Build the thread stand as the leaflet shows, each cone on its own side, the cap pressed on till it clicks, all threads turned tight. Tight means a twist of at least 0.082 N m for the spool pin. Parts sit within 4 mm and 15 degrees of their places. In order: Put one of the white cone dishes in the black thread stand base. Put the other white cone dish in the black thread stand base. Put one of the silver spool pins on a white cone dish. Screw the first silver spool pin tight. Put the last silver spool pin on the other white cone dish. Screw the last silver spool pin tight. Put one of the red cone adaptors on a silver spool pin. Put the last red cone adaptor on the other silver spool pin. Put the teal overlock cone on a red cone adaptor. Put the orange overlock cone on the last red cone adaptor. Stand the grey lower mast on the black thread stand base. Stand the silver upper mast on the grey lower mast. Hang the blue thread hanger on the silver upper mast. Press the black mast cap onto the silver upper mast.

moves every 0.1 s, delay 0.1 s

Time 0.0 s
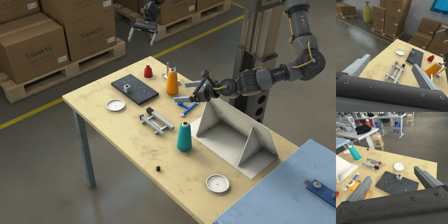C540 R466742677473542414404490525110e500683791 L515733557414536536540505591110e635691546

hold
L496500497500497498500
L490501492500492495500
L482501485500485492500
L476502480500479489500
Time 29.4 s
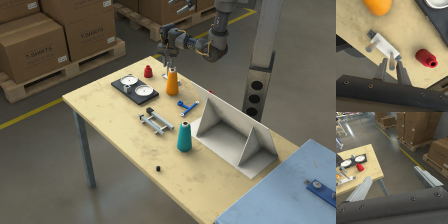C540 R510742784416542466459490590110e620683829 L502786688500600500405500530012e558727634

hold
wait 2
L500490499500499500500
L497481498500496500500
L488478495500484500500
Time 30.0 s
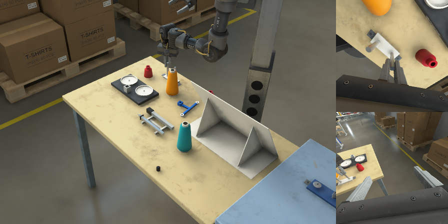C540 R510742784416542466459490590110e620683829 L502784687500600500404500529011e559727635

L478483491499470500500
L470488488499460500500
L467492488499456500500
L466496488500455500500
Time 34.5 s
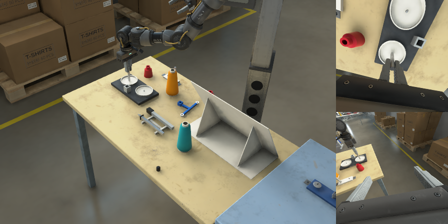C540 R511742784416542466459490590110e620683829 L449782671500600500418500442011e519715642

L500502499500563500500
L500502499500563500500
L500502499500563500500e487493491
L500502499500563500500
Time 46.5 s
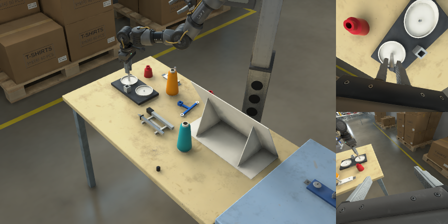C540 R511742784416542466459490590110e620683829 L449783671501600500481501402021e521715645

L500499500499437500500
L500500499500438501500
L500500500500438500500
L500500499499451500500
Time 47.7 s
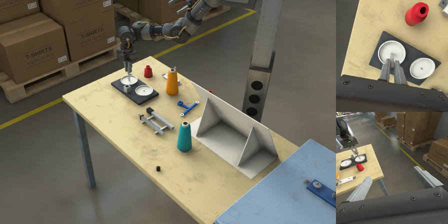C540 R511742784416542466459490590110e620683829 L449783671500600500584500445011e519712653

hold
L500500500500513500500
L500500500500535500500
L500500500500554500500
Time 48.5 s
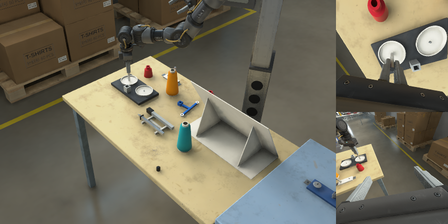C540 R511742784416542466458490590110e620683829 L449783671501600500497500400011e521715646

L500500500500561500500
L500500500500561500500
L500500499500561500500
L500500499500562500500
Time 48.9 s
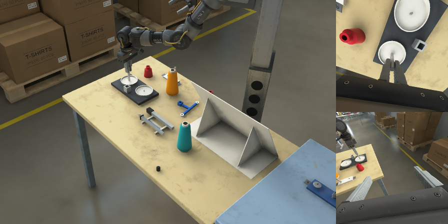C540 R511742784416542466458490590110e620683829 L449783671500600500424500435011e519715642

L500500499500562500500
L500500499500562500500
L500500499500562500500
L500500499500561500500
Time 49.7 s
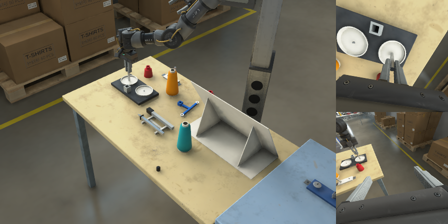C540 R511742784416542466459490590110e620683829 L449783671501600500442500582011e507708635

L499500499500562500500
L499500499500562501500e482486494
L499500499500561501500
L499500500500561501500
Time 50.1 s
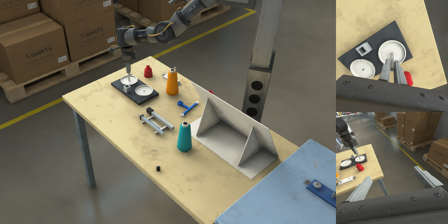C540 R511742784416542466459490590110e620683829 L449783671501600500522500597011e500702632

L499500500500562500500
L499500500500562500500
L499500500500562500500e490489498
L500500500500549500500
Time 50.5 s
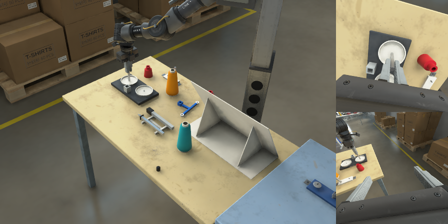C540 R511742784416542466458490590110e620683829 L449783671500600500587500550011e494696631

L500500500500528500500
hold
hold
hold
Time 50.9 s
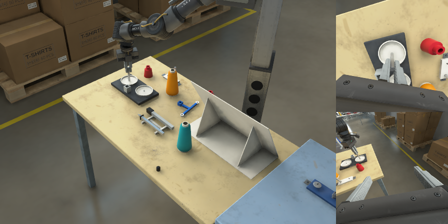C540 R511742784416542466459490590110e620683829 L449783671500600500596500527011e493696631

L500500500500500500510
hold
hold
hold
L500499500500487500500
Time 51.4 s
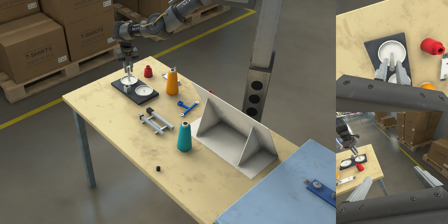C540 R511742784416542466459490590110e620683829 L449783671500600500596500527021e493696631

L500499500500465500500
L500500500500447500500
L500500500500439500500
L500500500500438500500e515515503
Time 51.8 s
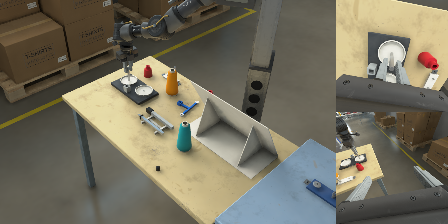C540 R511742784416542466459490590110e620683829 L449783671500600500565500576021e496698631

L500500500500438500500
L500501500500438500500
L500500500499438501500
L501500500499438500500e521517507
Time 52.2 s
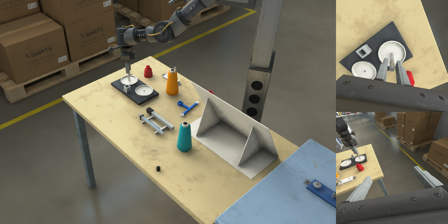C540 R511742784416542466459490590110e620683829 L449783671500600500487500599021e502704633

L500500499499438500500
L500500500500438500500
L500500500500437501500
L500500500499438501500
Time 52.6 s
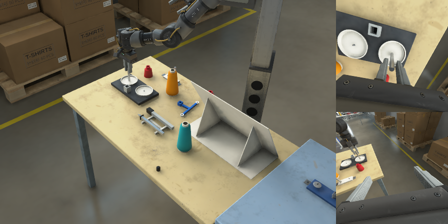C540 R511742784416542466459490590110e620683829 L449783671501600501417500556021e510710636

L500500500499439500500
L500500500499439500500
L500500500500438500500
L500500500499438501500
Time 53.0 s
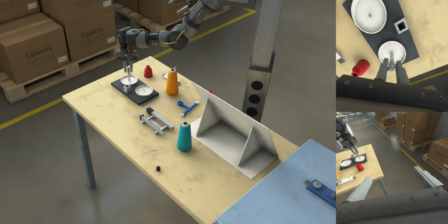C540 R511742784416542466459490590110e620683829 L449783671501600500403501477021e517714640

L500500500499438501500
L500500500499439500500
L500500500500439500500
L500500501500439500500
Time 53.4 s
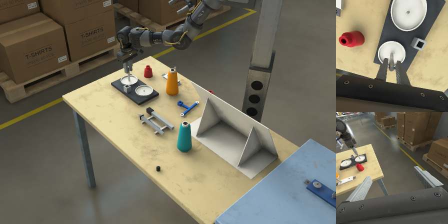C540 R511742784416542466459490590110e620683829 L449783671501600500452501412021e520715643

L500500500499438500500
L500500500499438500500
L500500500499439501500
L500500500499438500500
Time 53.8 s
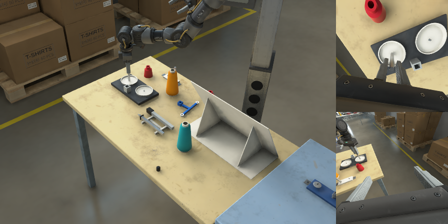C540 R511742784416542466459490590110e620683829 L449783671500600500533500405021e521714648

L500500500499438500500
L499499499499451500500
L500500500500473500500
hold
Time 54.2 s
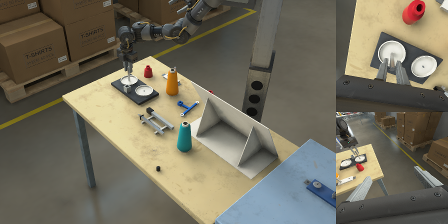C540 R511742784416542466459490590110e620683829 L449783671501600500583500444021e519712653

hold
L500500499499500500479
hold
L500500500
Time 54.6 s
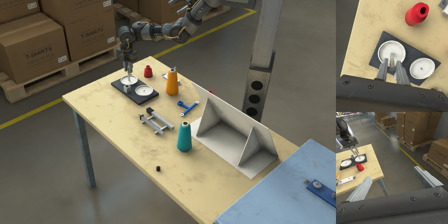C540 R511742784416542466459490590110e620683829 L449783671501600500584499446018e519712653

hold
hold
hold
L500500500500513500500
L500500500500535500500
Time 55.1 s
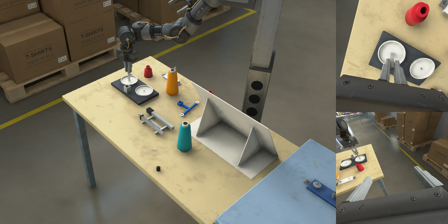C540 R511742784416542466458490590110e620683829 L449783671501600500583499445011e519712652

L500500500500554500500
L500500501500561500500
L500500500500563500500
L500500500500562500500
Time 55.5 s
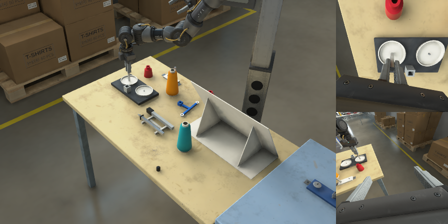C540 R511742784416542466458490590110e620683829 L449783671500600500529500404011e521714647

L500500500500563500500
L500499500500562500500
L500499500500562500500
L500500499500562500500
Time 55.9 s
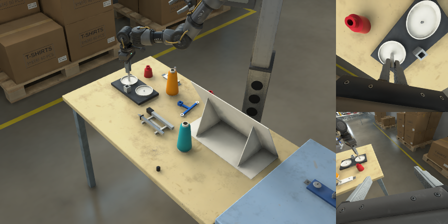C540 R510742784416542466458490590110e620683829 L449783671501600500448500415011e520715643

L500500499500561500500
L500500499500561500500
L500499499500561500500
L500499499500562500500
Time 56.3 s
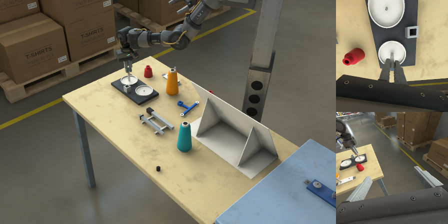C540 R511742784416542466459490590110e620683829 L449783671500600500402500481011e516713639

L500499499500562500500
L500499499500562500500e483490491
L499499499500561500500
L499499499500562500500
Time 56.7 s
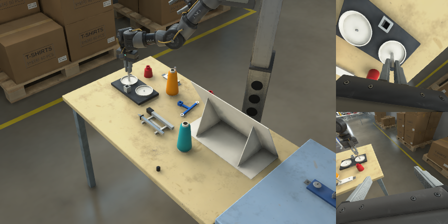C540 R510742784416542466459490590110e620683829 L449783671500600500420500561011e509709635

L499499499500561500500
L499499499500562500500
L499499499500561501500
L499499499500562501500e484486495
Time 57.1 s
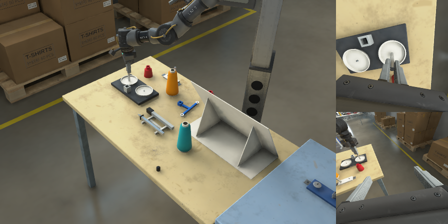C540 R511742784416542466459490590110e620683829 L449783671501600500491500600011e501703632

L499499500500562500500
L499499500500561500500
L499499500500561500500
L499499500500561500500
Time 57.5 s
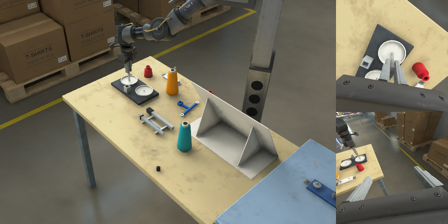C540 R511742784416542466458490590110e620683829 L449783671500600500568500574011e495697631

L499499500500550500500e493492499
L499499501500528500500
hold
hold
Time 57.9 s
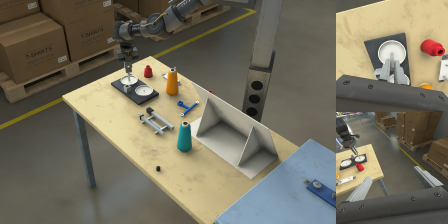C540 R511742784416542466458490590110e620683829 L449783671500600500596500527011e493695631

hold
L500499501500499500510
L500499501500500500509
hold
hold
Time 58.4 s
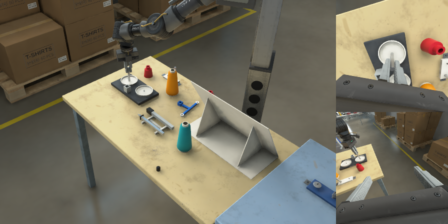C540 R510742784416542466458490590110e620683829 L449783671500600500596500526018e493695631

R500500500 L500500499500495500500
L500500499500476500500
L500500499500455500500
L500500500500441500500
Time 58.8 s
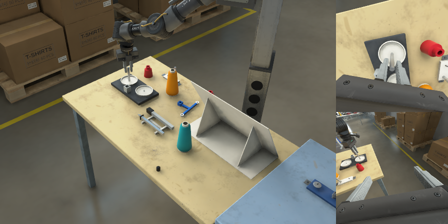C540 R510742784416542466459490590110e620683829 L449783671500600500590500544020e494696631

L500500499500438500500
L500500500500437500500e516516502
L501501500500438500500
L501501500499439500500
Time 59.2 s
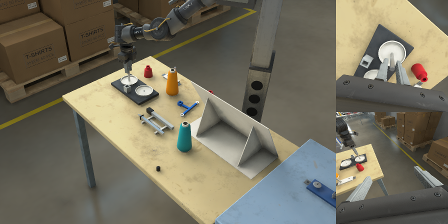C540 R510742784416542466459490590110e620683829 L449783671501600501528499596020e500702632

L500500500499438500500
L500500500499437500500
L500500500500438500500e523518508
L500500500499438501500
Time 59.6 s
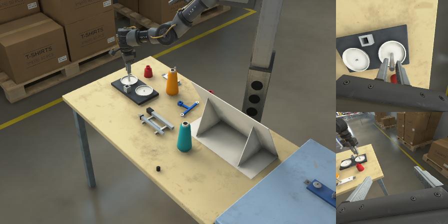C540 R510742784416542466458490590110e620683829 L449783671501600500448500585020e507708635

L501500500499438501500
L500500500499438501500
L500500500500438500500
L500500500500439500500
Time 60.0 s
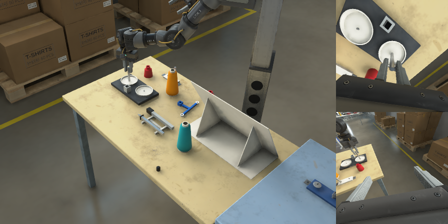C540 R511742784416542466458490590110e620683829 L449783671500600500402500518020e515713638

L500500500499439500500
L500500500499439500500
L500500500499438501500
L500500500499439501500
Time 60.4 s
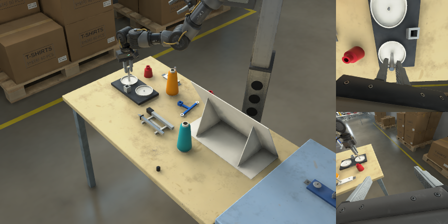C540 R510742784416542466459490590110e620683829 L449783671501600500420501440020e519715642

L500500501499438500500
L499500500500438500500
L500500500500438500500
L501500500499438500500
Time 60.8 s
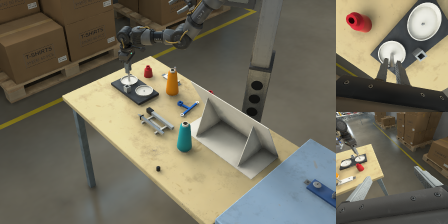C540 R510742784416542466459490590110e620683829 L449783671501600501491501400020e521715646

L500501500499442500500
L500511500499462500500
L500523499499483500500
L500531499
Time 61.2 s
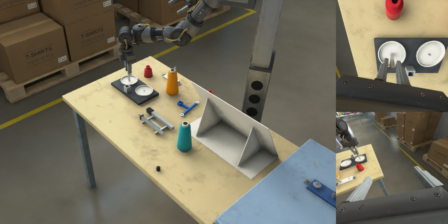C540 R511742784416542466459490590110e620683829 L449786671501600500554500416020e519713650

L500532500
L500526500
L499517500
L500508500
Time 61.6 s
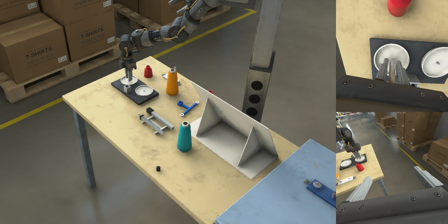C540 R510742784416542466459490590110e620683829 L449797671501600499554499416020e515710652

hold
L501503500500500500480
hold
hold
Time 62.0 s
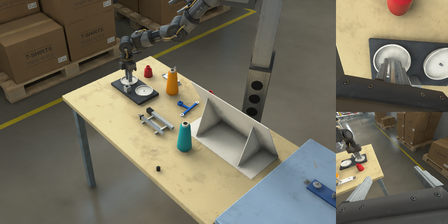C540 R511742784416542466459490590110e620683829 L449797671500600500554500416013e516710652

R500500500 L501503501500501500500
hold
hold
L501503501500513500500
L501503501500535500500
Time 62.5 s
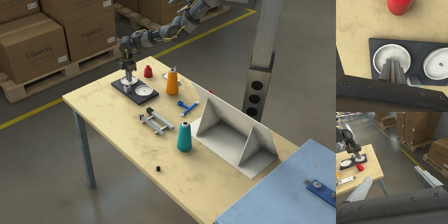C540 R511742784416542466458490590110e620683829 L449797671500600500554500416011e516710652

L501503501500554500500
L501503501500562500500
L501503500500564500500
L501503500500563500500
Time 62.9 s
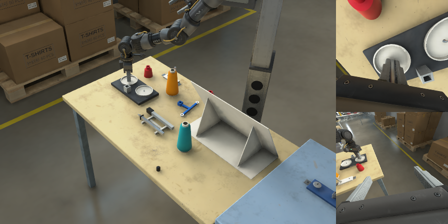C540 R511742784416542466458490590110e620683829 L449797671500600500488500401011e515712646

L501503500500562500500
R499500500 L501503499500563500500
L501503499500563500500
L501503499500563500500
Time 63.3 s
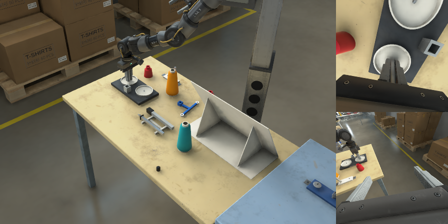C540 R511742784416542466459490590110e620683829 L449797671500600500418500442011e511710640

L500503499500563500500
L500503499500564500500
L500503499500564500500
L500503499500563500500
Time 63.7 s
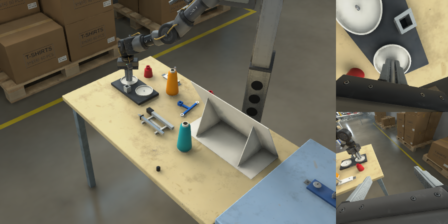C540 R511742784416542466459490590110e620683829 L449797671500600500402500522011e503704637

L500503499500563500500
L499503499500563500500
L499503499500563499500
L499503499500563500500
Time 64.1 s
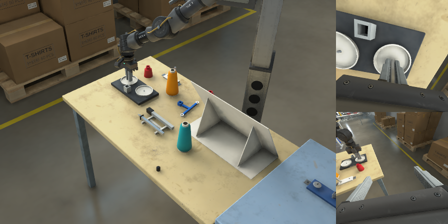C540 R511742784416542466459490590110e620683829 L449797671500600500442500581011e498700638

L499503499500563500500
L499503500500563500500
L499503500500563500500e494490513
L499503500500563500500e496491514
